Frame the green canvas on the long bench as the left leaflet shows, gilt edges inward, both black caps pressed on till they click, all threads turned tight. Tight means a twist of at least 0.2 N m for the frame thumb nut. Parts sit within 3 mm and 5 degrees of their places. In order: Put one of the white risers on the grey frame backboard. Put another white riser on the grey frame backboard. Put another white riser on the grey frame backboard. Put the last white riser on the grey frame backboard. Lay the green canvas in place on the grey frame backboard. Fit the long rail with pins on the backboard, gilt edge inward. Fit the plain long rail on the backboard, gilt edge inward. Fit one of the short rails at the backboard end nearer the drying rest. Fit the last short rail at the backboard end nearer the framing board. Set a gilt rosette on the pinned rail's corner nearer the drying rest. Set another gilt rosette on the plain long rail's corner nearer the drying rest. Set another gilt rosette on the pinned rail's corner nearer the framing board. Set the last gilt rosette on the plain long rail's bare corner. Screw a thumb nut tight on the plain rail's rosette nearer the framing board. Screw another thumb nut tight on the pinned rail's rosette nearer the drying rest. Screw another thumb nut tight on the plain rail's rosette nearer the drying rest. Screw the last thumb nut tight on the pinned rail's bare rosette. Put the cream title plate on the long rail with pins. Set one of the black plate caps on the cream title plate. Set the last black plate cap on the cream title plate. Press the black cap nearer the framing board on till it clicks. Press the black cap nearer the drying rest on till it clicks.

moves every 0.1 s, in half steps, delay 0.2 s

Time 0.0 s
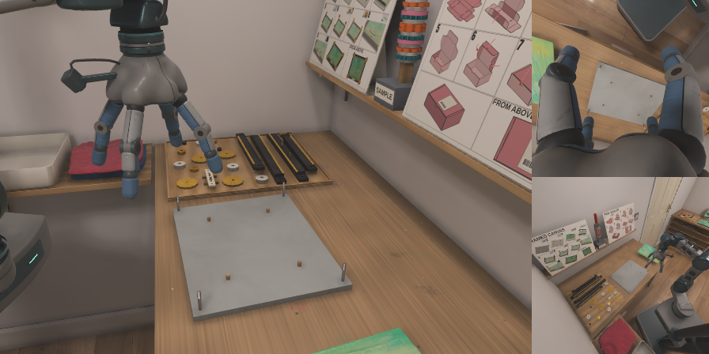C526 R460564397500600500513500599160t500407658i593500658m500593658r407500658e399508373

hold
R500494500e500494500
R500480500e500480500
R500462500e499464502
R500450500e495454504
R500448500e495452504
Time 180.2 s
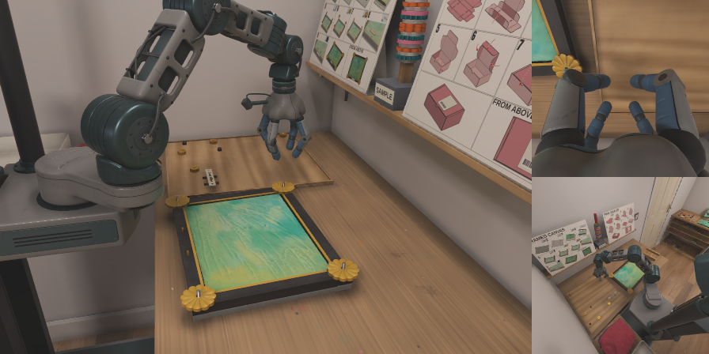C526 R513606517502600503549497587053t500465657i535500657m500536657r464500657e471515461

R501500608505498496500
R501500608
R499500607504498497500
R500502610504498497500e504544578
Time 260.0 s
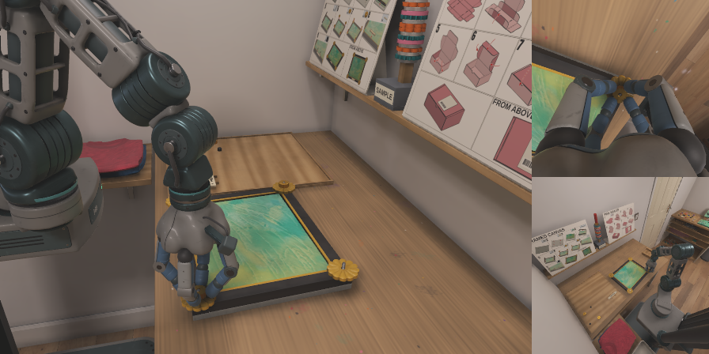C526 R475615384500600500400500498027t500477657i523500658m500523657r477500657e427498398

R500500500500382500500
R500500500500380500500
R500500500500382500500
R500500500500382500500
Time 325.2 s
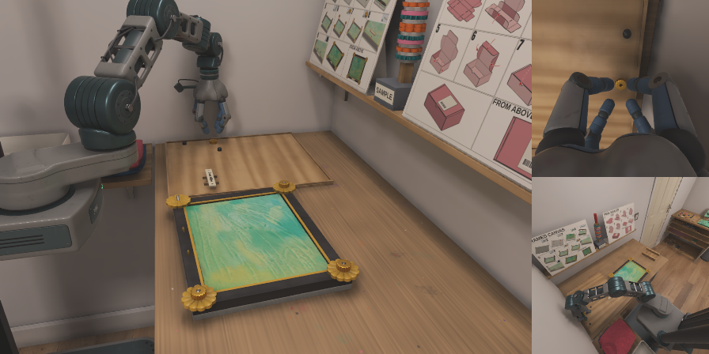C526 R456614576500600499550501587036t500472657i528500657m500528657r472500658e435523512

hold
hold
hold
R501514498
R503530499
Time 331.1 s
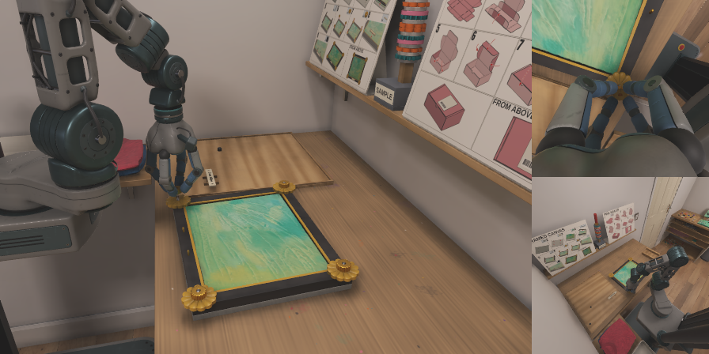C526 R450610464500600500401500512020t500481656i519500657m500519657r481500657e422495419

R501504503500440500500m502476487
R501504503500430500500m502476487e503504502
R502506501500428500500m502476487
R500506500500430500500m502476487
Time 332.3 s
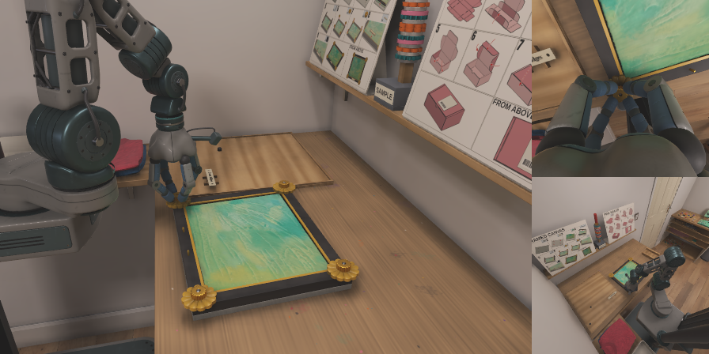C526 R450614464500600500428500431020t500480656i519500657m500519657r481500657e424496423

Rm503476487
Rm503476487
Rm503476487
R499504502500526500500m503476487
R499504502500570500500m503476487e503504499
R499504502502604501500m503476487e497510496
R499504502502616501500m503476486
R499504502501618503500m503477487
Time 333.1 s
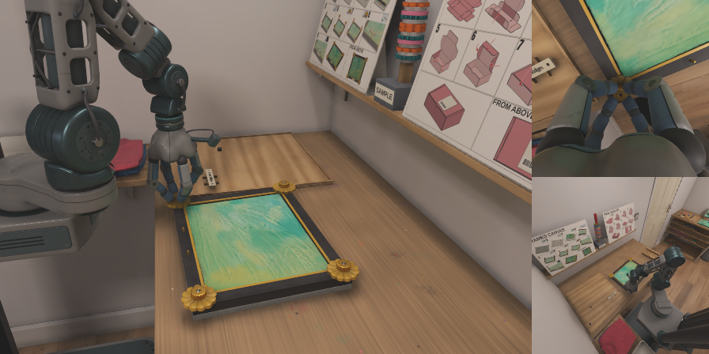C526 R450614464501600500415500448020t500480656i519500657m500519657r481500657e424496423

R499504502500618500500m503477487
R500504500500618500500m503477487
R500504500500618500500m503477487
R500504500500618500500m503477487
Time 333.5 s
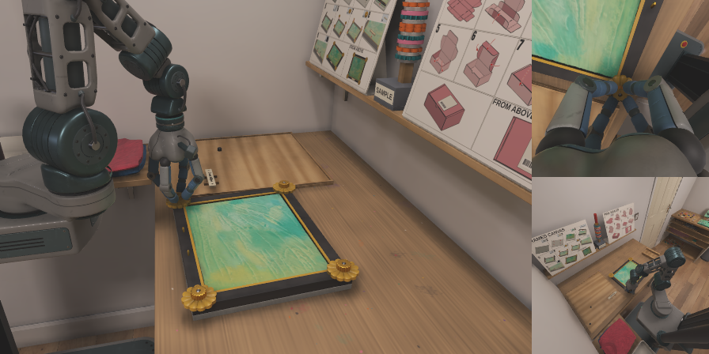C526 R450614464500600500407500538020t500480657i519500657m500519657r481500657e424497422

R500502500500618500500m503477487
R500502500502618501500m503477487
R500504500502620501500m503477487
R500502500499620502500m503477487
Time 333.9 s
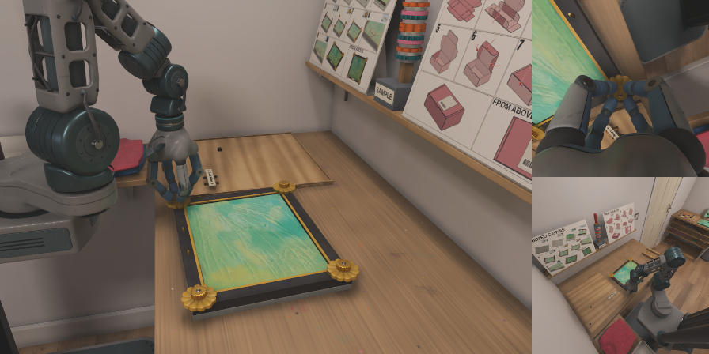C526 R450614464500600500456500590020t500480657i519500657m500519657r481500657e424497422

R500502500499618502500m503477487
R500502500500618500500t501514494m503476487e503502499
R500502500500618500500m503477487
R500502500500618500500m503477487
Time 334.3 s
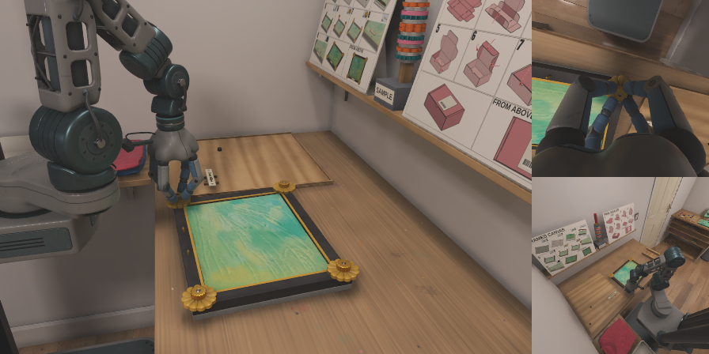C526 R450614464500600500547500588020t500480657i519500657m500519657r480500657e424497422

R500504500500618500500t501513493i476500487m503476486
R500502500500618500500t501514493m503476486
R500502500502618501500t501514493m503476486
R500502500500618500500t501513493m503476486
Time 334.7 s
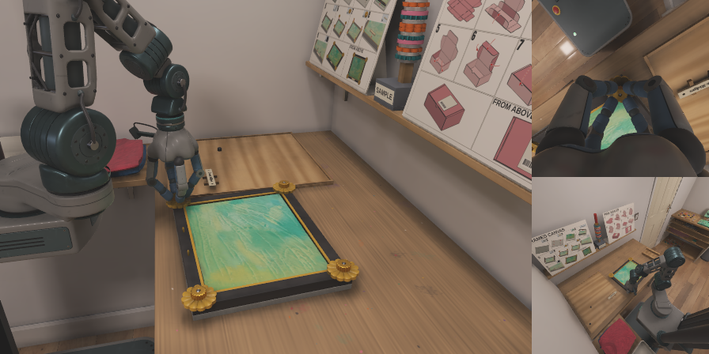C526 R450614464500600500594500534020t500480657i519500657m500519657r480500657e424497422

R500502500500618500500t501513493m503476486
R500502500500618500500t501513493m503476486
R500502500500618500500t501513494m503476487
R500502500500618500500t501513494m504476486
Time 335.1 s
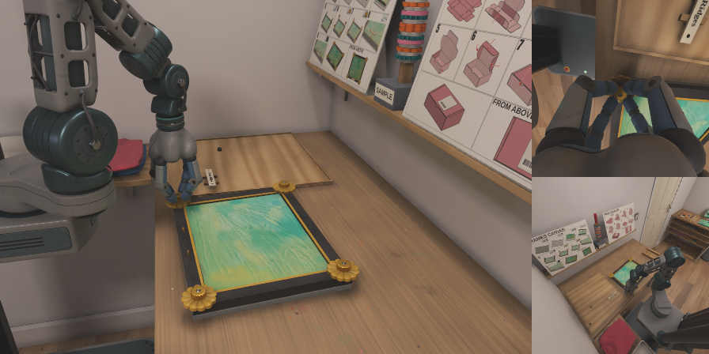C526 R451614464500600500583500444020t500480656i519500657m500519657r480500657e424497423

R500502500500618500500t501513494m504476486
R500502500500618500500t501513494m504476487
R500502500500616500500t501513494m504476487
R500502500500592500500t501513494m504476486
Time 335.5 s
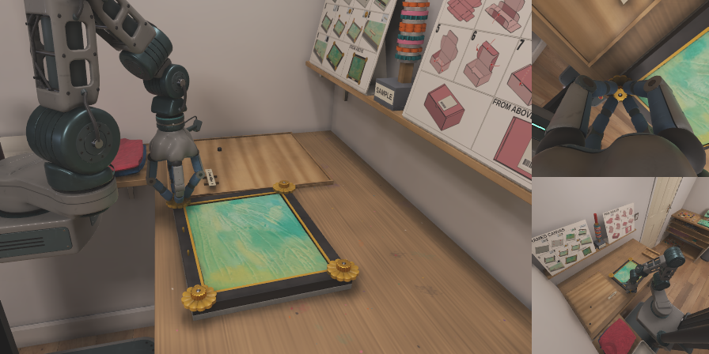C526 R451614464500600500514500401020t500480656i519500657m500519657r480500657e424497423

R500502500500548500500t501513494m504476486
R500502500500516500500t501513494m504476486
Rt501513494m504476486e471528486
Rt501513494m504476486
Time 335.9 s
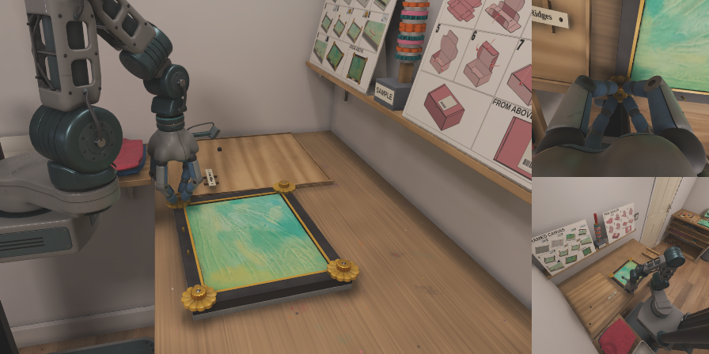C526 R450614464500600500464500407020t500480656i519500657m500519657r480500657e424497423

Rt501513494m504476486
Rt501514493m504477486
Rt501514493m504477486
Rt501513494m504476487
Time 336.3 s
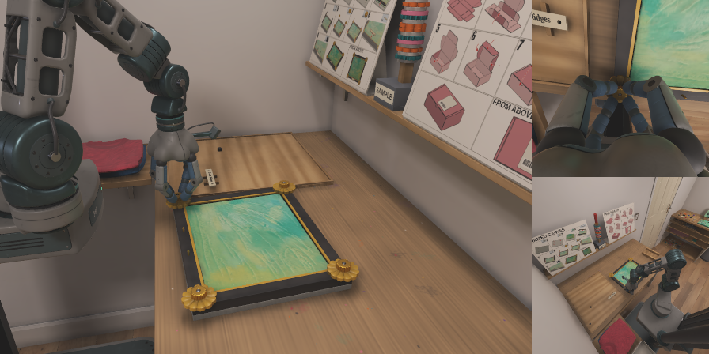C526 R451614464500600500462500407020t500480657i519500657m500519657r480500657e420500421

Rt501510495i482500490m503482490r517500491
Rt500504498i494500497m501494497r506500497
R500502500500498500500t500499500i501500500m500501500r499500500
R500502500500496500500t500497500i503500500m500503500r497500500
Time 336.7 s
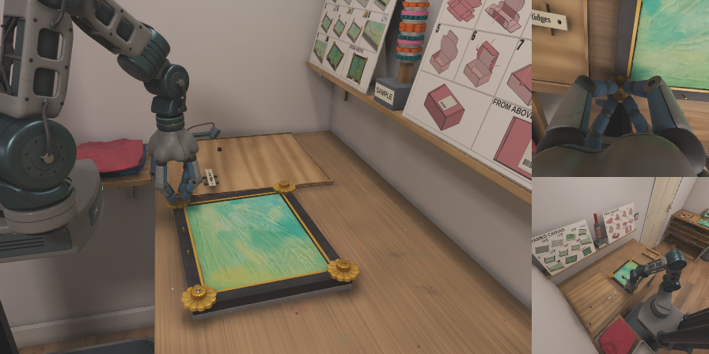C526 R451614464500600500463500407020t500480656i519500657m500519657r480500657e420500421

R500502500500488500500t500495500i505500500m500505500r495500500
R500500500500452500500t500494500i507500500m500506500r494500500
R500500500500412500500t500496501i505500500
R500500500500390500500
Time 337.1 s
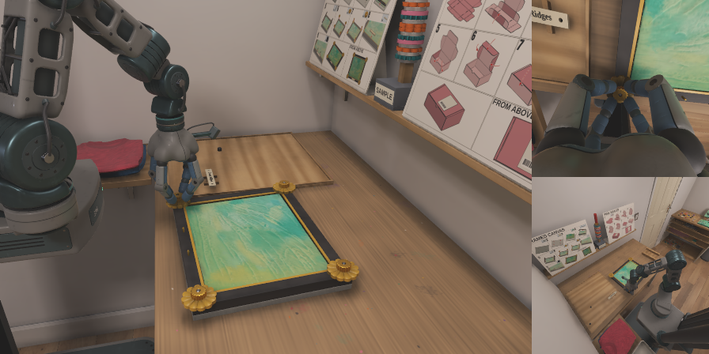C526 R451615464500600500466500406027t500477657i523500657m500523657r477500657e420500421

R500500500500384500500
R500498500500384500500
R500498500500384500500
R500500500500386500500
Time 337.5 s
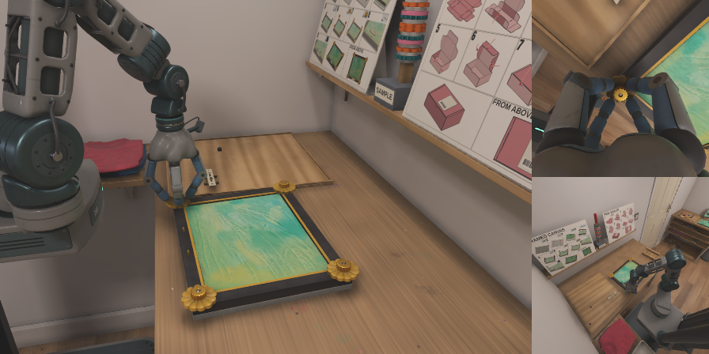C526 R450615464500600500546500411036t500473658i527500657m500527657r472500657e421499421

R500500500500386500500
R500500500500384500500
R500500500500384500500
R500500500500384500500
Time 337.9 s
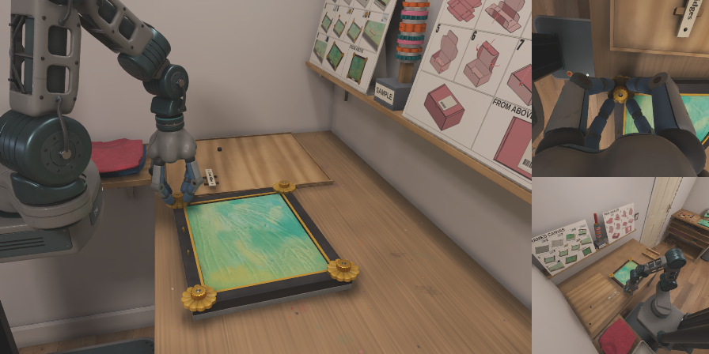C526 R450614464500600500597500474036t500473658i527500657m500527657r472500657e422499421

R500500500498386499500
R500500500498386499500
R500500500500384500500
R500500500500384500500
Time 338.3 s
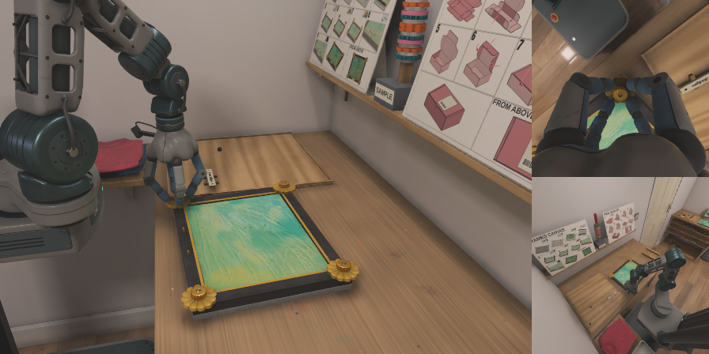C526 R450614464500600500584500554036t500473658i527500657m500527657r472500657e423498421

R500500500500386500500
R500500500498386499500
R500500500498384499500
R500500500500384500500
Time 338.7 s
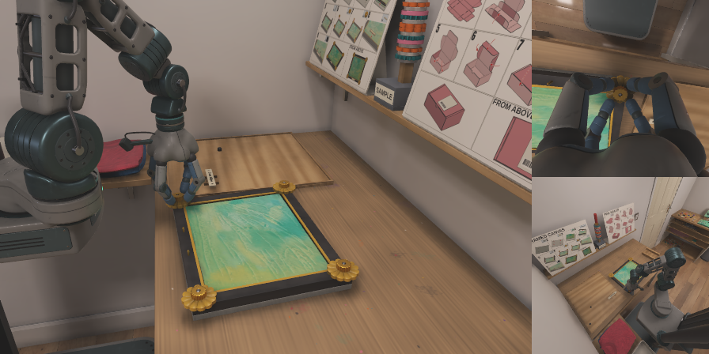C526 R450614464500600501517500599036t500473658i527500657m500527657r472500657e423498422

R500500500500384500500
R500500500500386500500e494504499
R500500500500386500500
R498500499500386500500
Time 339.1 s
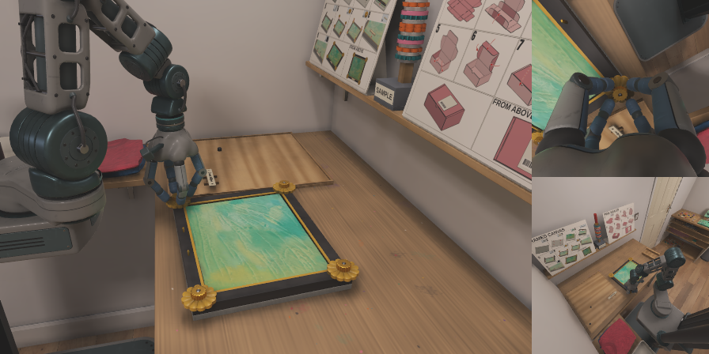C526 R450614464500600500438500578036t500473658i527500657m500527657r472500657e423498422

R502502501500384500500
R502500501500384500500
R498500499501384498500
R498500499501384498500
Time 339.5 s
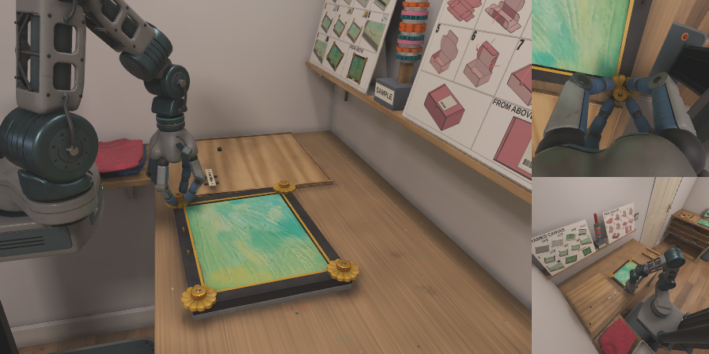C526 R451615465499600500402499517036t500473658i527500657m500527657r472500657e423498422

R500500500500392500500
R500500500500432500500
R500500500500474500500
hold
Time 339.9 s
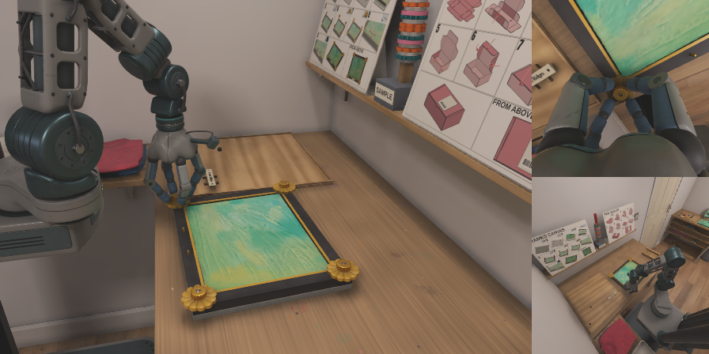C526 R450615464500600500424500435036t500473658i527500657m500527657r472500657e424497422

hold
hold
Rt500505500i495500500m500495500r504500500
R500500500500502500500
R500500500500504500500t500505500i495500500m500495500r504500500
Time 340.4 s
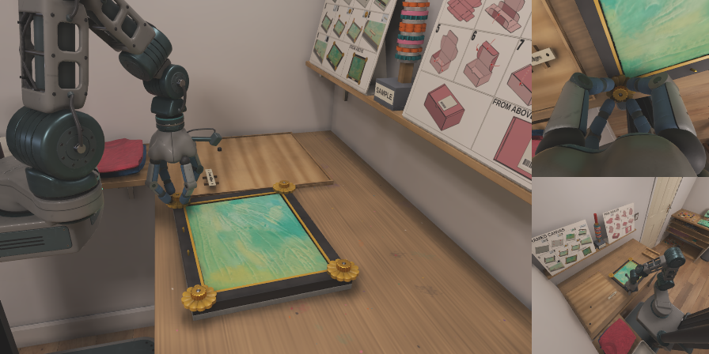C526 R450615464500600500427500431035t500473658i527500657m500527657r472500657e424497422

R500500500500512500500t500505500i495500500m500495500r504500500
R500500500500548500500t500505500i495500500m500495500r504500500
R500500500500590500500t500500499i499500500m500495500r504500500
R500500500500610500500t500499499i500500499m500500499r505500500
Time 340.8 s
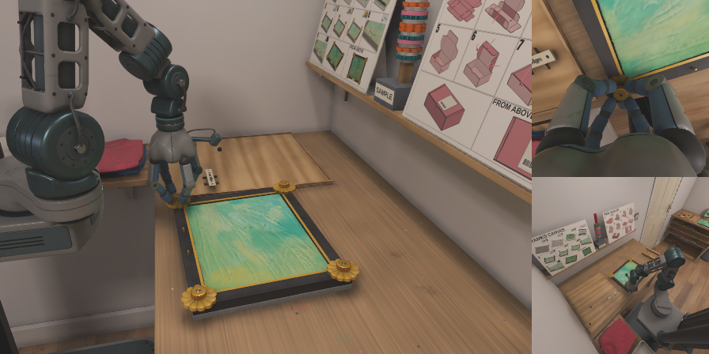C526 R450615464500600500422500437023t500479658i522500658m500521658r478500657e424497422

R500502500500614500500t500505498i494500497m500494497r504500498
R500500500500616500500t500512496i485500493m500486493r512500494e494506499
R501500498500616500500t500517492i477500488m500478488r520500488
R500500500500616500500t500518491i475500486m500475486r522500487
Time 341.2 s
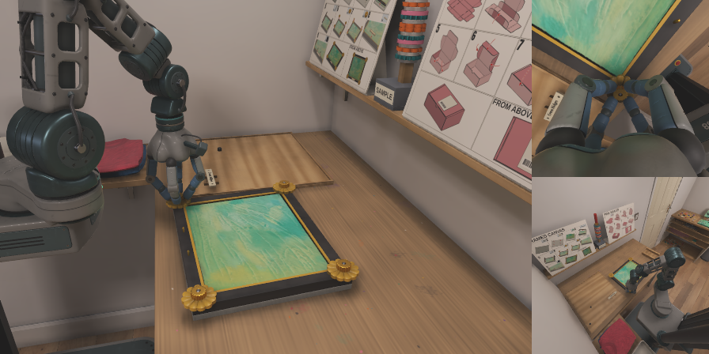C526 R450615465500600500400500510022t500480657i521500657m500520657r480500657e423498422

R500500500499616502500i476500487
R500498500500616500500t500517492m500476487
R498498499500616500500
R500498500500616500500
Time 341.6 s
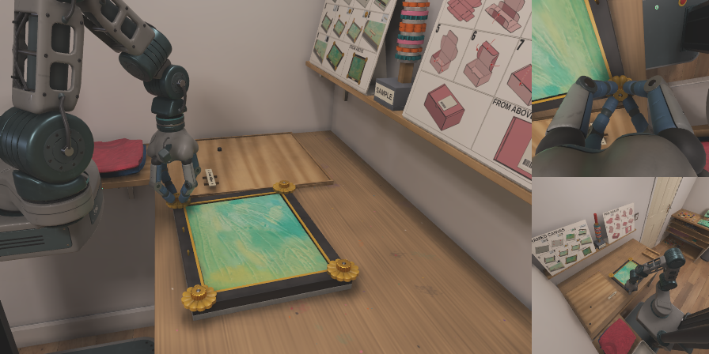C526 R451615464500600500441500581019t500481657i520500657m500519657r481500657e423498422

R500498500502614501500
R500498500502614501500
R500498500500616500500e493506496
R500498500500616500500
